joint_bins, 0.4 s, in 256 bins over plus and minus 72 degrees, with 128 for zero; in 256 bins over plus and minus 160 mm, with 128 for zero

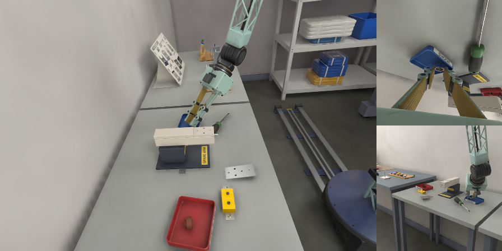R joints 16 61 102 -68 -37 -158, 966 -69 40, 58 42 -70, -59 81 0, 30. Torso joints 216. Camera 882 706 570, 11 -80 -58, -99 -6 -11

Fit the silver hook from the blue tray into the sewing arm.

128 125 131 129 127 132 37 128
